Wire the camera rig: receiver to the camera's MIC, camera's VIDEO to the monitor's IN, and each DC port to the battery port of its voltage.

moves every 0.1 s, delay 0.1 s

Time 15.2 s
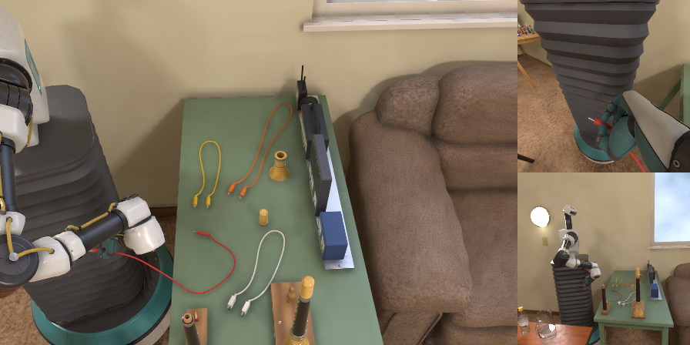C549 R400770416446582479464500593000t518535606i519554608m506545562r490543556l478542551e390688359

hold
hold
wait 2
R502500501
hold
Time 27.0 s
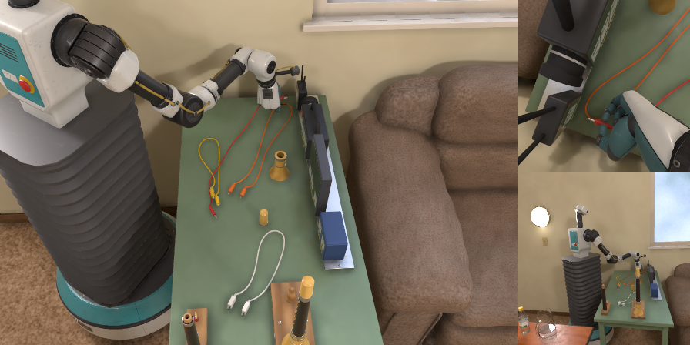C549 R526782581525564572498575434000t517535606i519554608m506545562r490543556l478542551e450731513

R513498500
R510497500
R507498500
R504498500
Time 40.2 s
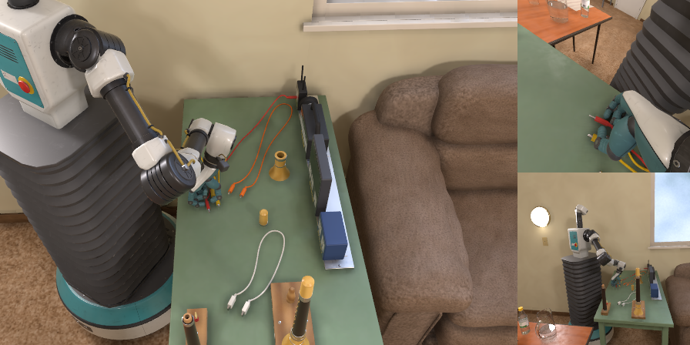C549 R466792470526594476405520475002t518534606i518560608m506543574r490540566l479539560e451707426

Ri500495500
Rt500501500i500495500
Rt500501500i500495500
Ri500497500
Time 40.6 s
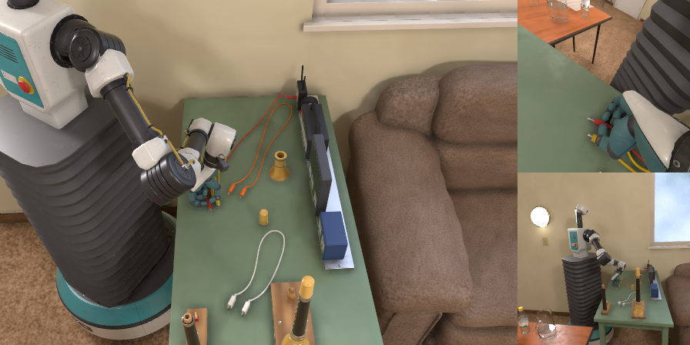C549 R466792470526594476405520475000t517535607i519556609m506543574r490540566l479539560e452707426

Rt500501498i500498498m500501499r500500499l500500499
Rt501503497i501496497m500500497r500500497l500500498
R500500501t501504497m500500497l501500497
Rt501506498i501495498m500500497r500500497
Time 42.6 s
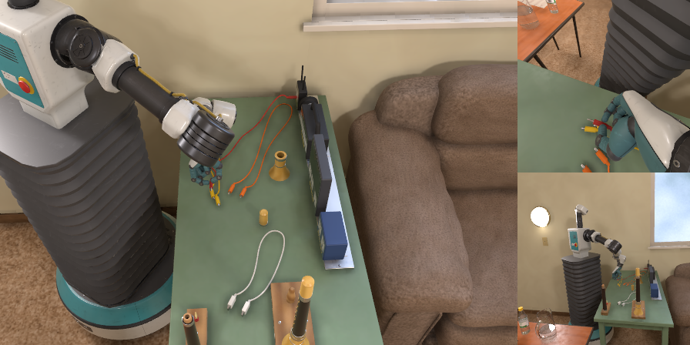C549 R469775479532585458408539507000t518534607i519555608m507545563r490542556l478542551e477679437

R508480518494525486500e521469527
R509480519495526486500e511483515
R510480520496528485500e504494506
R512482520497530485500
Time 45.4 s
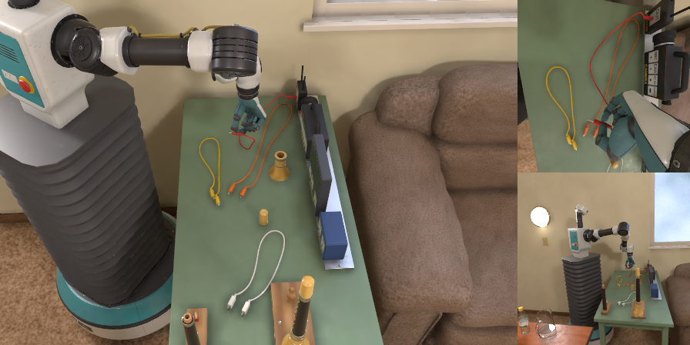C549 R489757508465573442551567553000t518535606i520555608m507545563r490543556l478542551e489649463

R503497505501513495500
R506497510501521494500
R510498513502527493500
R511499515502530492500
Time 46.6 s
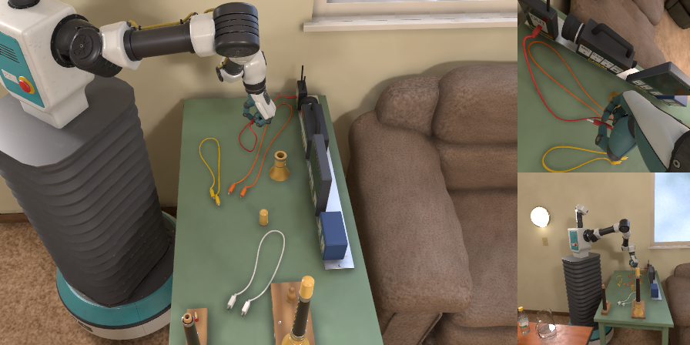C549 R500759526456589509585544472000t518535606i520555608m507545563r490543556l478542551e489643475

R509506515506533493500
R509508516506532493500
R508510516505531493500
R505508511503522496500
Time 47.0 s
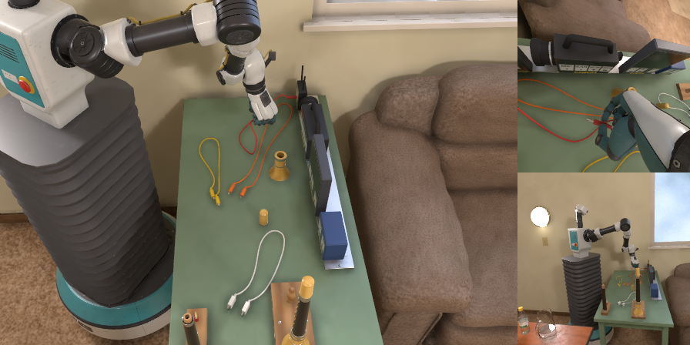C549 R505763533474591532569540440000t518535606i520555608m507545563r490543556l478542551e489642488

hold
R500498500501502500500t501505497i500495497
hold
hold
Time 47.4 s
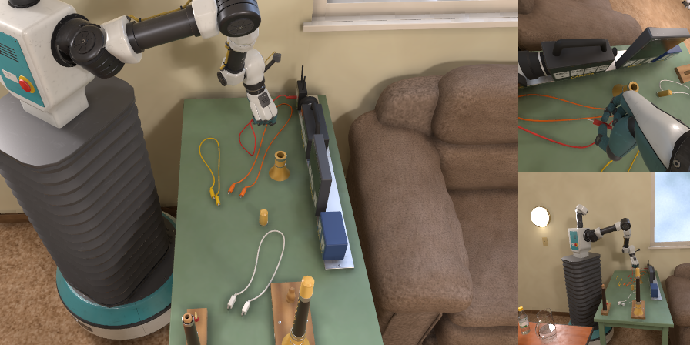C549 R506764535478591535564541435000t519535606i519555608m507545563r490543556l478542551e489642491

hold
hold
R498497499503501501500
R498495497506501502500
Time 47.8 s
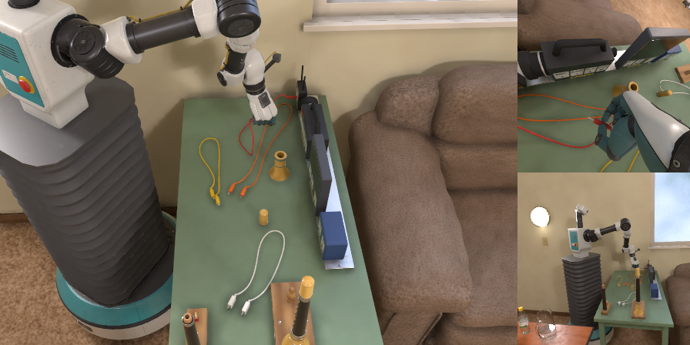C549 R506763535477590537563543435000t519535606i519555608m507545563r490543556l478542551e489642490

R499495494510502503500
R501497493512503503500
R501498492514505503500
R501498493514506502500
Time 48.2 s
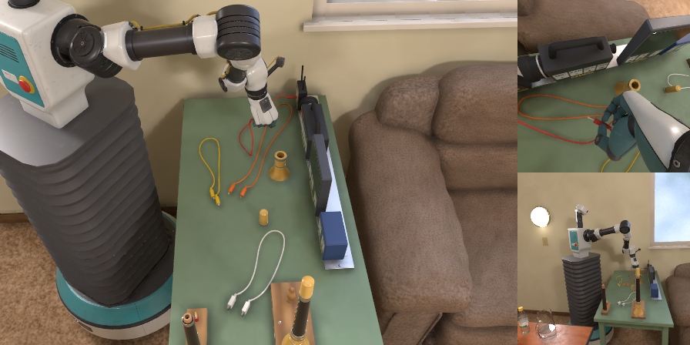C549 R506762532476581553558556441000t519535606i519555608m507545563r490543556l478542551e490649470

R499498494514507502500
R499499496512507501500
R499500497511509500500
R500500498510510499500
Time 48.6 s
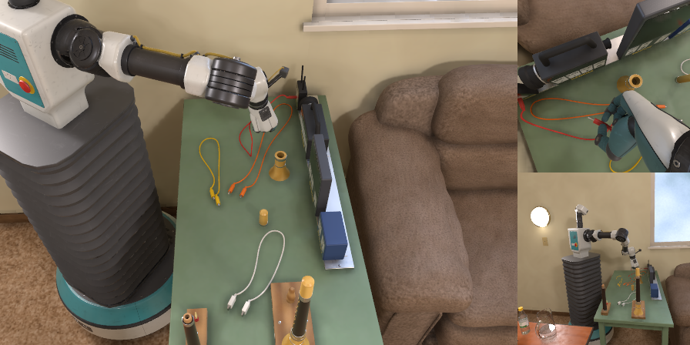C549 R507762531482571568551566445000t519535606i519555608m507545563r490543556l478542551e485666448

R499501499508511499500
R500502500507512499500
R502502501505513499500
R502502502503513499500
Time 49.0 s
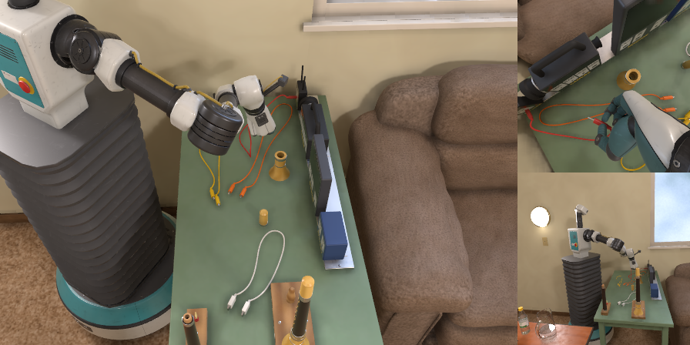C549 R508763531493565576544570444000t519535606i519555608m507545563r490543556l478542551e476684437

R503503503501513499500
R504504504500514499500
R506506505499515499500
R507508506497515499500t499505498i501494497
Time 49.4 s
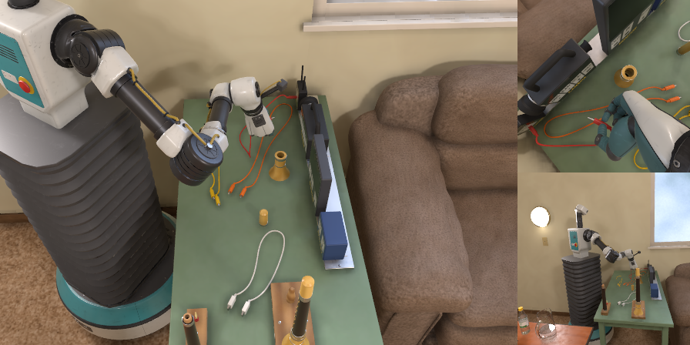C549 R511765532511565575531570435000t519535606i519555608m507545563r490543556l478542551e463711439

R509511508495515499500
R508513510493514501500
R507516513492514502500
R505519517490514502500
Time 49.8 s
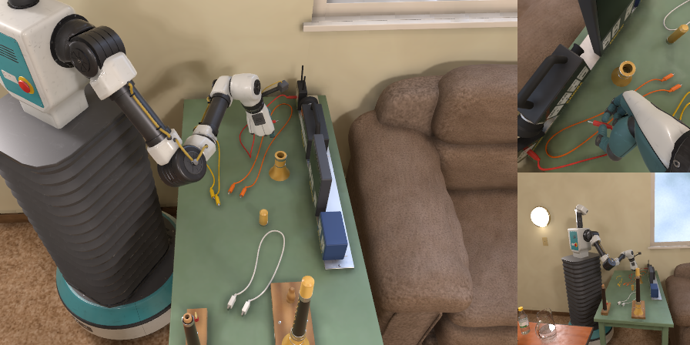C549 R514770535522571567518564426000t518534607i519555608m507545563r490543556l478542551e452732458

R502520521488512503500
R498519524487510503500
R496516522488509503500
R495511519489507502500
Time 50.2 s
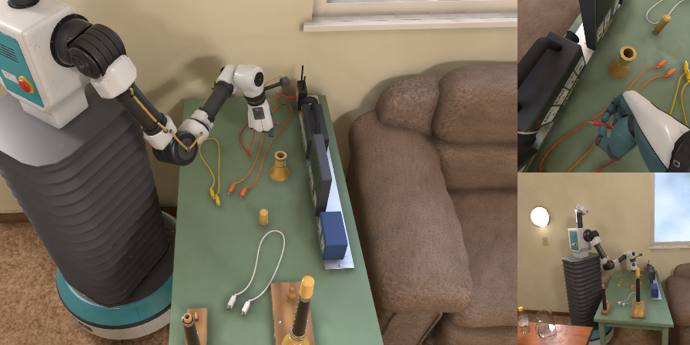C549 R514780544527583549502550413000t518534607i519555608m507545563r490543556l478542551e444741486

R496506513492505501500
R496503510494503500500
R497501506
hold
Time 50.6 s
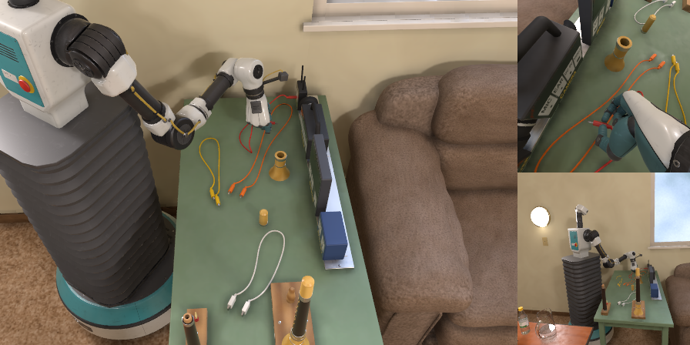C549 R513782548528587541499543410000t517534607i519555608m507545563r490543556l478542551e441740498

hold
R499498499
hold
hold
R499498500499500500500
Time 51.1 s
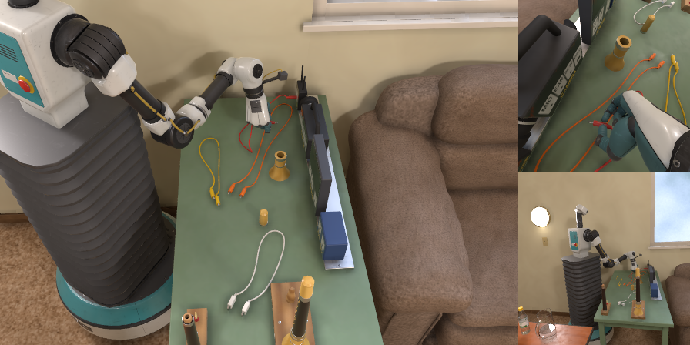C549 R513782548529586541499544410000t517534607i519555608m507545563r490543556l478542551e441740498

hold
R501498500
R509499500500502500500
R518498501500504501500
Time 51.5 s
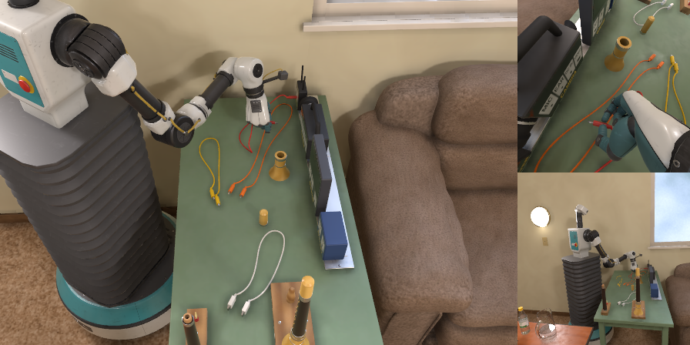C549 R515782548529587540498543410000t517534607i519555608m507545563r490543556l478542551e442740498

R524498501500505501500
R526498502500504501500
R524499501
R521498501500501500500
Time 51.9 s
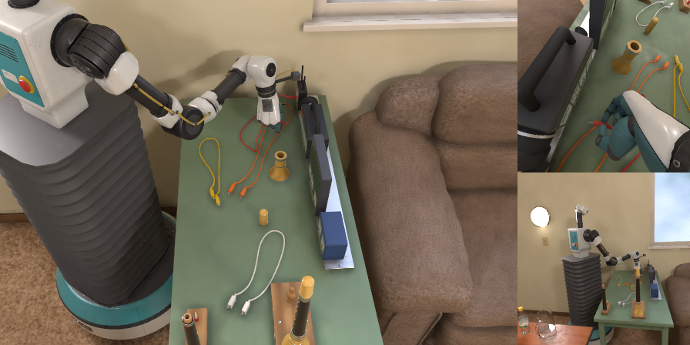C549 R526782548529587539492543410000t517534607i519555608m507545563r490543556l478542551e450735503

R517498500
R514497501
R510498501
R507498500
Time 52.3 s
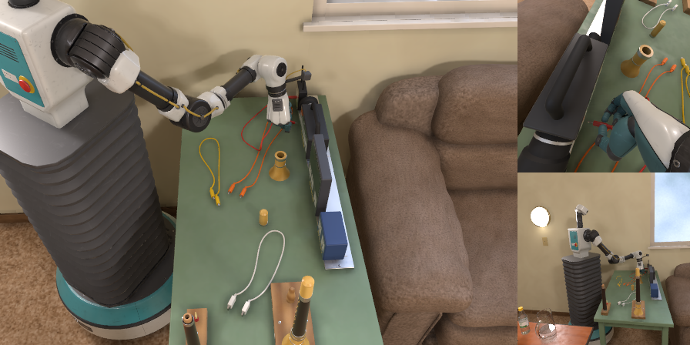C549 R532782549529587539492543410000t517534607i519555608m507545563r490543556l478542551e454731506

hold
hold
hold
hold
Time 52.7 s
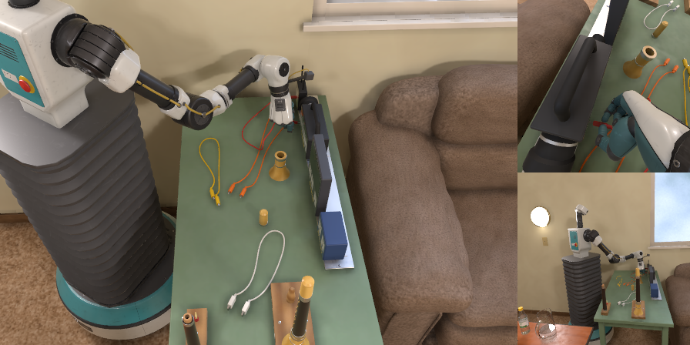C549 R533782549530587539492543410000t517534607i519555608m507545563r490543556l478542551e455730506

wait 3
R499498499t501511494i502490494m500500501r500500501l501499501
R501498499t503520488i504482487m500500502r500499502l501499502
R503497500500501500500t505529478i507474477r500499501
R505497501500504502500t505530476i507473476l501500500
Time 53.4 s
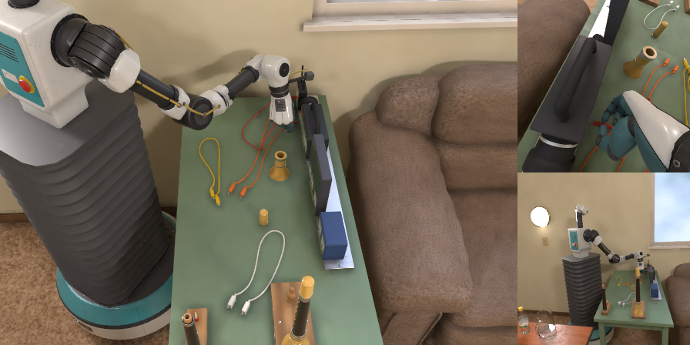C549 R533782549530587538492543410000t517534607i519554608m507544564r490542558l479541552e455730507

R505497501500507503500t505531475m500500499r500501498l500501499
R503498500500507503500t506530475i506476480
R501498500500505502500t505526480i506477481m500501499
R498498500500500500500i506477480m500501499
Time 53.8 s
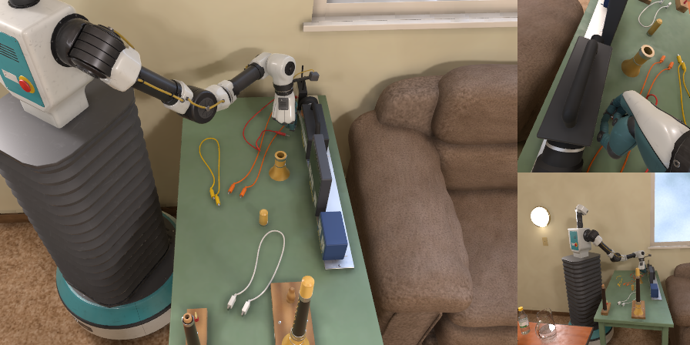C549 R535782549529589536482542411000t517541605i520549606m507545563r490543556l478542551e458727510

R498497500t505527478
R497498499500498499500t504522484i504481485
Rm500499501r500500501l500499500
Rt504519486i504483487l500499501
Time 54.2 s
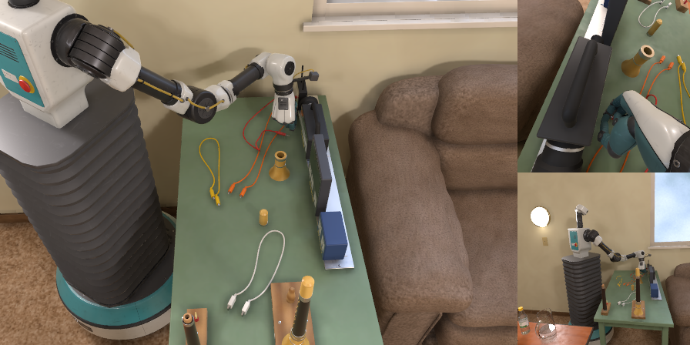C549 R535781549529588537485542411000t517542606i520549607m507545563r490543557l478542551e457727509

Rt504517487i504485488r499500500l501500500
R499498500t503516487i504486488m500501498r499501498l500501498
Ri504487489m500501497
R497498500t503515488i504489490m500500498
R489496500496500500500t502507493i502496494m500499502r500499501l500499501
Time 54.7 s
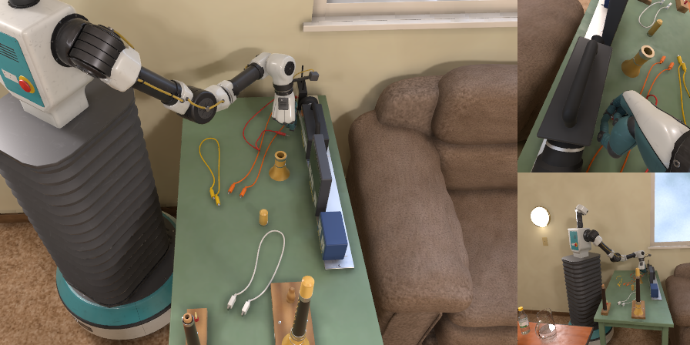C549 R535781549529588536485542410000t517541605i520550606m507545561r489544555l478542550e457727509

R479494499492499500500t500493499i500510500m500498506r500499503l501498505
R474494501487498499500t499482501i498520503m500499511r501497506l501497508
R473496501484497499500t499482503i498520505r500498509l501498505
R476498503482497499500t500488502i499512502m499500506
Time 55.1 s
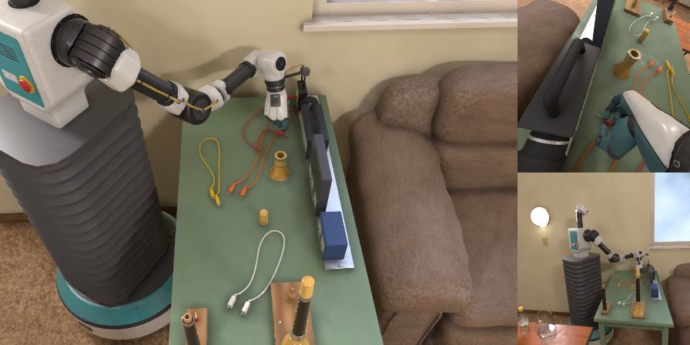C549 R525780548529594520488524404016t516525605i518569608m507543572r490541563l478539557e451730513

R479500502483497499500t501497501i500503500m499500503l501500502
R482500503485497499500i500499500r500500502
R485500502487497500500t500502500i500498500m500500501
R489499501490498500500l500500502
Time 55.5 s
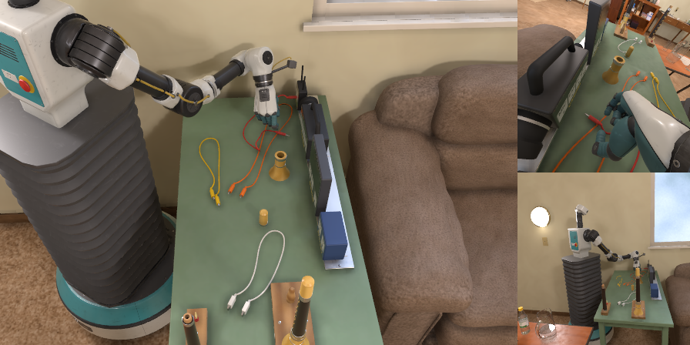C549 R519781549529596504492506401017t517524606i518570608m506543574r490541566l479539558e446729521

R492499500493499500500t500502500i500498500
hold
hold
Rt500501500
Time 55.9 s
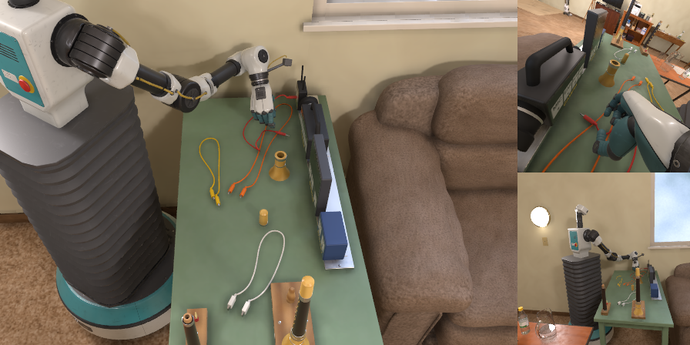C549 R517781549529596498492500400014t517527606i518568608m506543574r490541566l478539560e445728523

hold
Rt500501500i499499499
hold
Ri500499500
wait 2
R503501498t500502500i500498499
R507504495500499499500t501506498i501494497m500500498r500500498l501500498
R512508492500498499500t500502499i500497499m500501500r500500499l501500500
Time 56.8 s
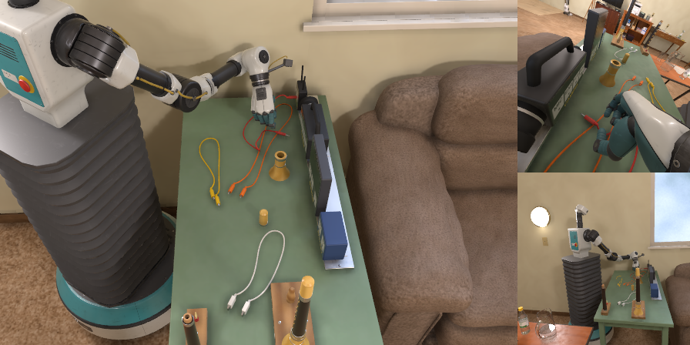C549 R519782548530596498493500400010t518529606i518565607m506543574r490541566l479539559e446728523

R515511491500497500500t500499501i500501501m500500501r500499500
R516512491500497500500r500500501l500500501
R514513493500497500500
R507514496
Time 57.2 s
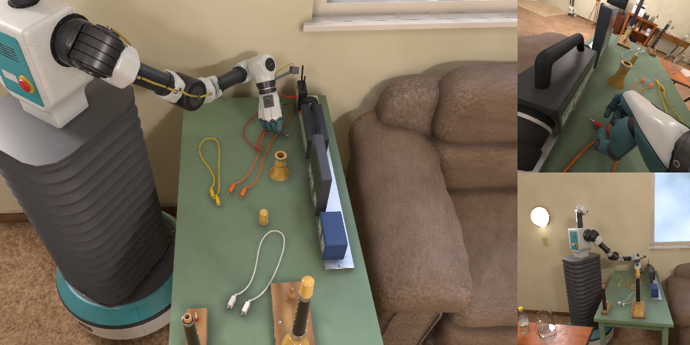C549 R525788545529596499497500400011t517529607i518565608m506543575r490540566l479539560e450726523

R502514498
R495510500
R492504502
R491501502
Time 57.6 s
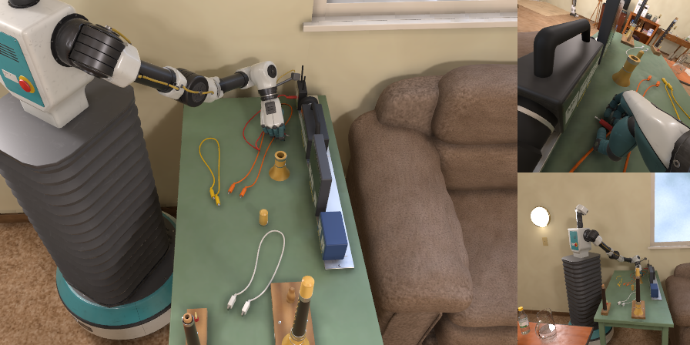C549 R525793545529596499497500400011t517529607i518566608m506543575r490540566l479539560e450725524

R493499502
R495498501
hold
hold
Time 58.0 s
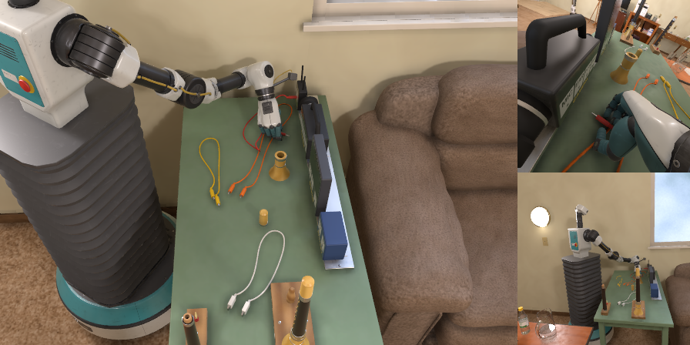C549 R523793545530596499497500400011t518529607i518566608m506543575r490540566l479539560e449726524

hold
Rt500505500i500495500
hold
Ri500495500
Ri501495500
Ri501495500
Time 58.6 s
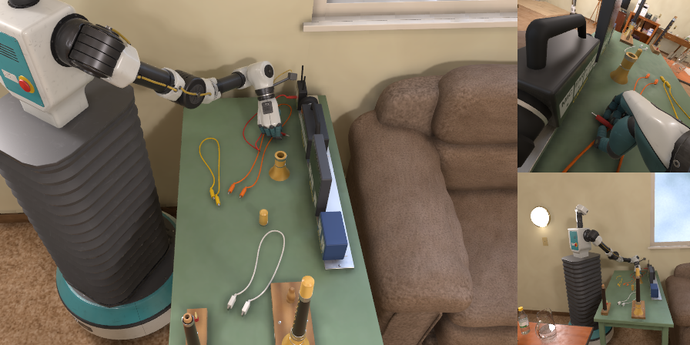C549 R523793545530596499497500400003t518533607i518560608m506543575r490540566l479539560e449726524

Rt500498500i501495500
Rt500497500i501495500
Rt500500499i500499499
R499499499t500505498i500497498m500500498r500500498l500500499
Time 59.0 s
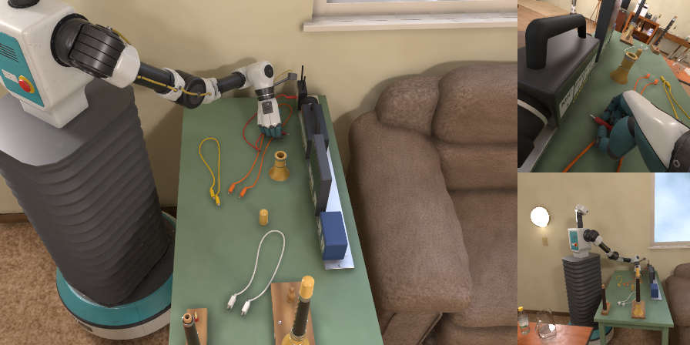C549 R523793545530596499497500400003t518531607i519555608m506543575r490540566l479539560e449726524

Rt500507497i500496497m500500497r500500497l501500497
R499499500t500506498m500500497
R499500500m500500497r500500497l501501497
Rm500500497r500500497l501500497
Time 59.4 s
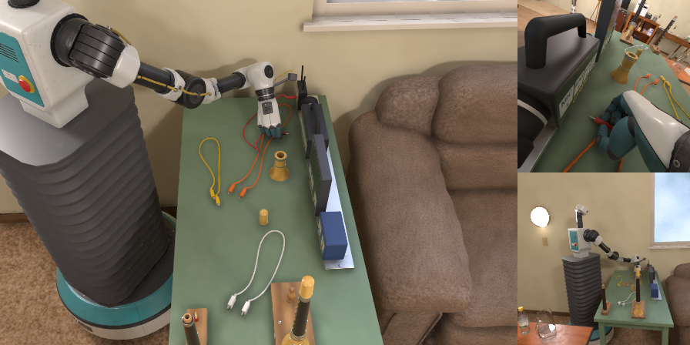C549 R523794545530596499497500400000t517535605i519555607m506543571r490540563l479539557e449725524

Rt501505499i501495498m500500497l500500498
Rm500500497r500500497l500500498
hold
Rm500500497r500501497l500501498
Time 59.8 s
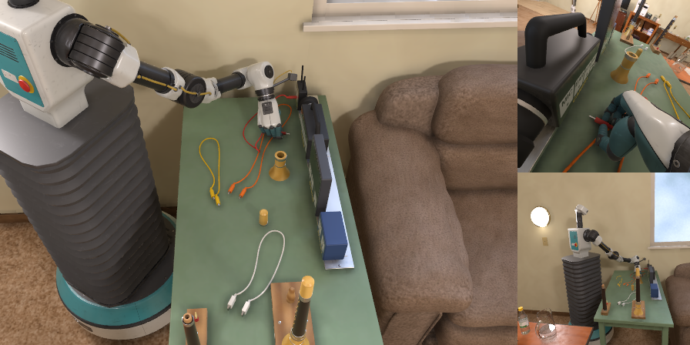C549 R523794545530595499497500400000t518535606i519555608m506543567r490540559l479540554e449725524

hold
Rm500500497r500501498l500501498
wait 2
R499495498500499500500m500501499r500501499l500501499
R500490496500498500500
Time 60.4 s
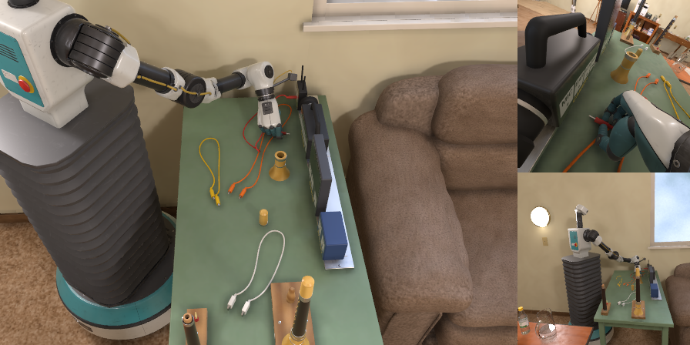C549 R523793545530596500498500400000t518535606i519555608m506544564r490541557l478541551e449726524

R502490489500495500500
R504493483500492500500m500501499r499501499
R504496480500490500500
R505497482500491499500
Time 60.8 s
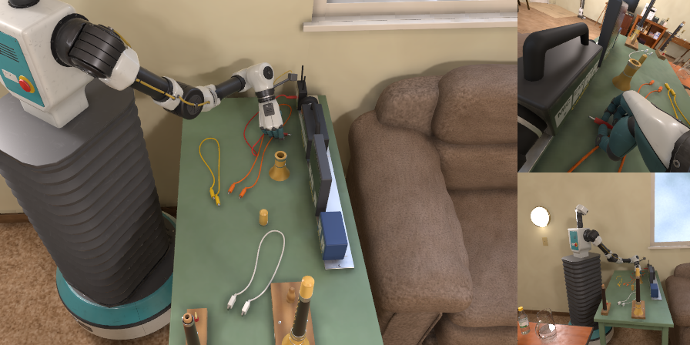C549 R525791539529596503509500400000t518535606i519555608m506545563r490543556l478542551e447732515

R503501487500493499500
R502504492500495500500
R501504496
R500504498t500504498i500496498
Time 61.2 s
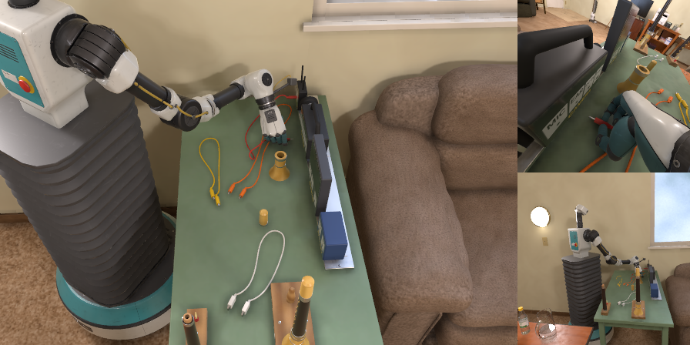C549 R527793536529596505515500401000t518535606i519555608m506545563r490543556l478542551e446735509

Rt500501499i500499499
Rt500499500i500501500
Rt500497501i500503500
Rt501494502i500505500
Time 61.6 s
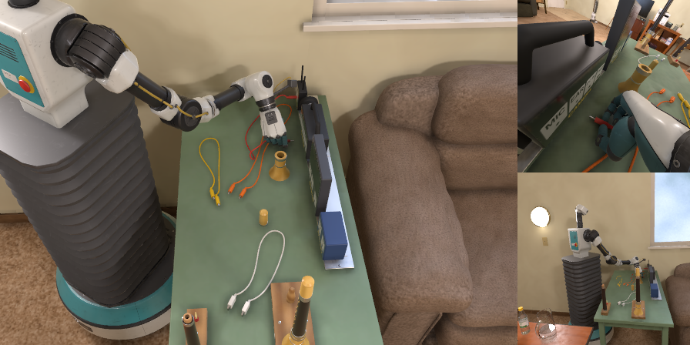C549 R527793536529596505515500401002t517534606i519557608m506545563r490543556l478542551e446735509

Rt500493500i499508499m500499505r500500503l501498504
Rt500497500i499506500m500498507r500499504l500499503
Ri499503500m500499508r500498507l501498506
Rt500502500m500500506r500500504l500499503
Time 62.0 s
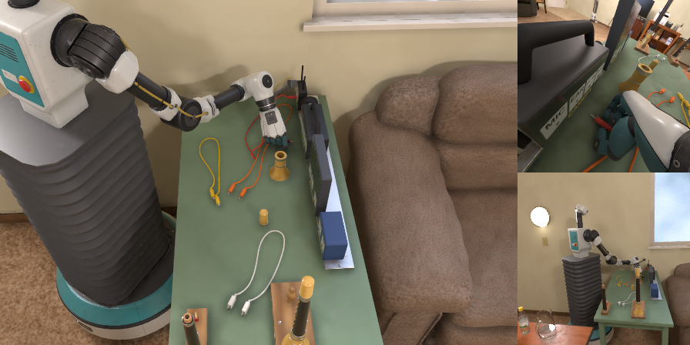C549 R527793536529596505515500401010t517528607i518564608m506543569r490541560l478540555e446735509

Rm500500504r500501504l500500503
Rr500500502l500500502
Rm500500502r500500502
hold
Rr500499501l501500501
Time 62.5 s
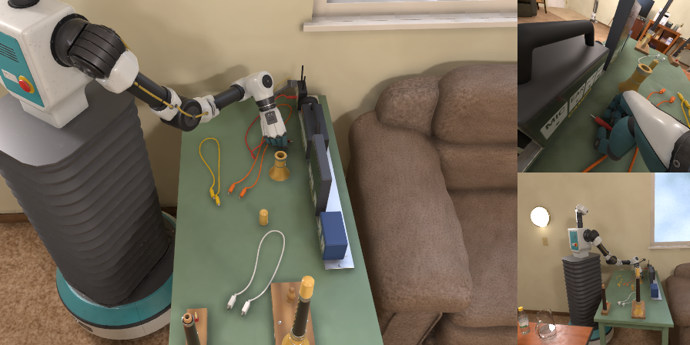C549 R526793536529596505515500401009t518530607i518564608m506543574r490541565l478539559e446735509

Rr500499501
hold
R499498501500504499500t500505500i501495500r500499501
R499499502499511499500
R499498503499512500500i501495500
R499498501500508500500i500495500
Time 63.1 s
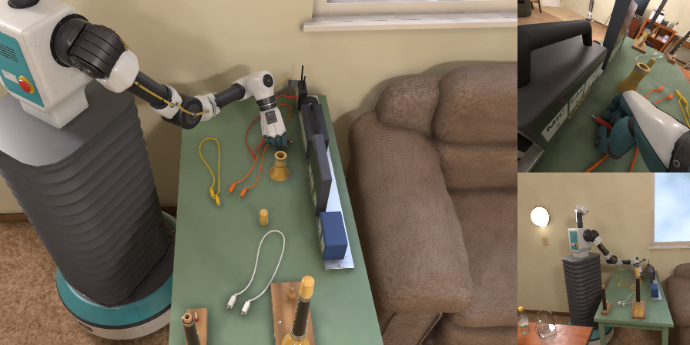C549 R527793536530595501504499400002t518535607i519559608m506543574r490540566l479539559e448731514

Rt500501500i500495500
R499498499t500498499i500499499
Rt500500498i500498498m500500499r500500499
Rt501503497i501497497m500500497r500500497l500500497
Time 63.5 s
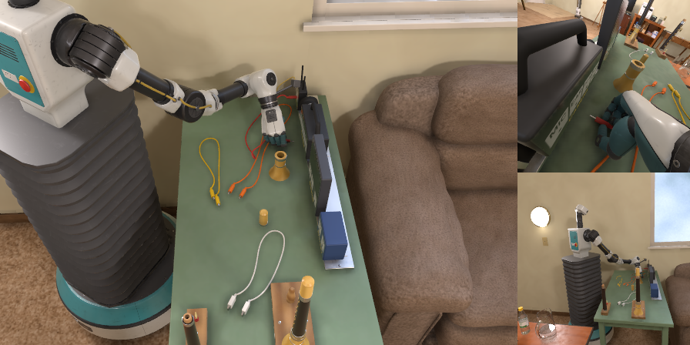C549 R527793536530595500502500400002t518533606i519557608m506543574r490540566l479539559e449731515

Rt500503498l501500497
Rt500502500i500498500m500500497r500500497
R498496500m500500497r500500497l500500498
R495487500503499500500m500500497r500501498l500501498
